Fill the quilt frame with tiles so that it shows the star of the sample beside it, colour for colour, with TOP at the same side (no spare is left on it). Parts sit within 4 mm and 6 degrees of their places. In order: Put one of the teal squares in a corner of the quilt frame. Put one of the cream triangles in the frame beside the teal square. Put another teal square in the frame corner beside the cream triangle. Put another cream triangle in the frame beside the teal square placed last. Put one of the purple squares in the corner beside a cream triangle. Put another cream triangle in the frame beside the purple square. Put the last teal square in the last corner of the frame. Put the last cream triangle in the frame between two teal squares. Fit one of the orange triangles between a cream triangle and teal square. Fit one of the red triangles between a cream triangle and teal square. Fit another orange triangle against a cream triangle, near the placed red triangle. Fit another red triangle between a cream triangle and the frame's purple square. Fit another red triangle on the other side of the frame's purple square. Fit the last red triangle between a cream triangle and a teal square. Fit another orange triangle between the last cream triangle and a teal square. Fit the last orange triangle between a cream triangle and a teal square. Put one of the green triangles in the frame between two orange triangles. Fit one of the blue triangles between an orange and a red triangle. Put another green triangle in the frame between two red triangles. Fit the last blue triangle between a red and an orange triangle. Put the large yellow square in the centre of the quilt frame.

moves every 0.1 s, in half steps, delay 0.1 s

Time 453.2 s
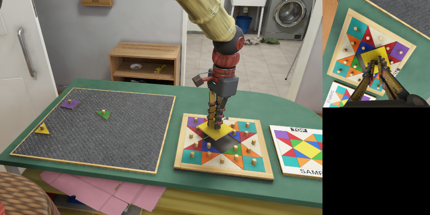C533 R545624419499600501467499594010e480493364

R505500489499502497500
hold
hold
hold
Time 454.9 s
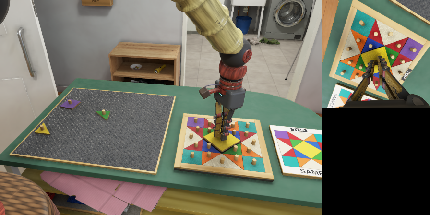C533 R549630415500600500468500595010e483497364

R496506498
R498502499
R499500497
R499500497
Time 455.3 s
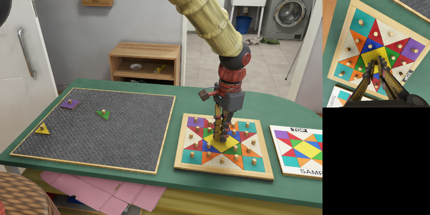C533 R548632415500600500468500595010e483498364

hold
hold
R498498499500500500518
hold
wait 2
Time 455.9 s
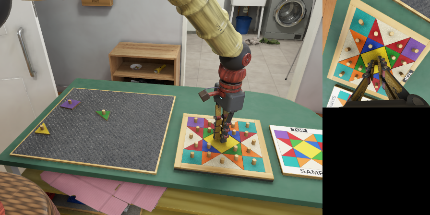C533 R548632415500600500468500595010e483498364

hold
hold
hold
hold
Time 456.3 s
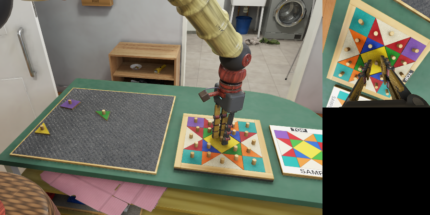C533 R549633415500600500468500595028e483498364

R496486498
R498472499
R495454496
R487446490
R474450480
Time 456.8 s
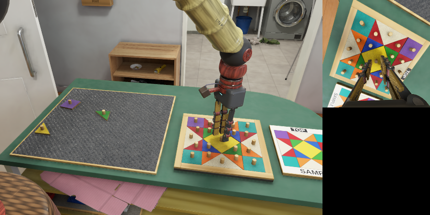C533 R548628415500600500468500595028e482495363

R461464470
R447466460
R438456452
R433438449
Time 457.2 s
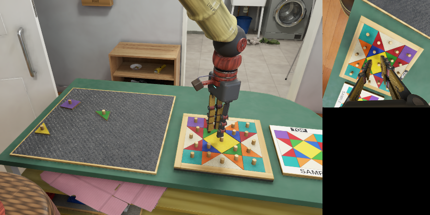C533 R541620409500600500468500595028e476485358

R431424447
R436418451
R443422456
R454440465
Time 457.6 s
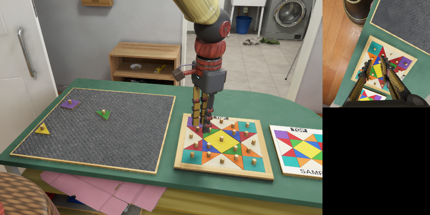C533 R527606399501600501468500595028e463470349

R472464479
R487482490
hold
hold
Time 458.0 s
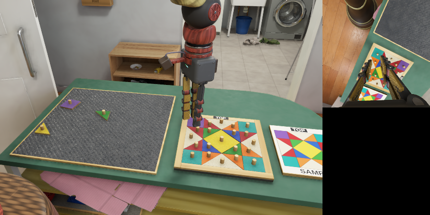C533 R521598394500600500468500595028e456464343

hold
hold
hold
hold
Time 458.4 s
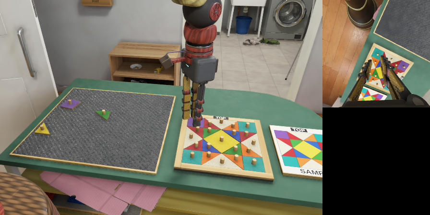C533 R521598394500600500468500595028e456463343

hold
hold
hold
hold
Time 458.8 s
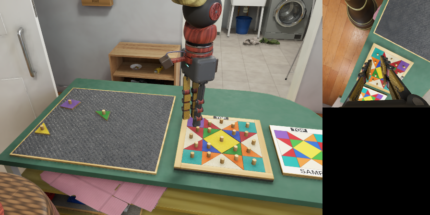C533 R521598394500600500468500595028e456463343

hold
hold
hold
hold
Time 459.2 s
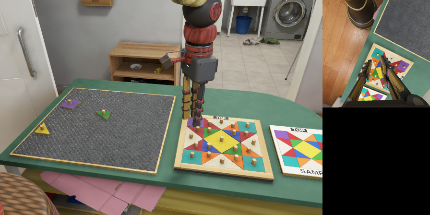C533 R521598394500600500468500595028e456463343

done
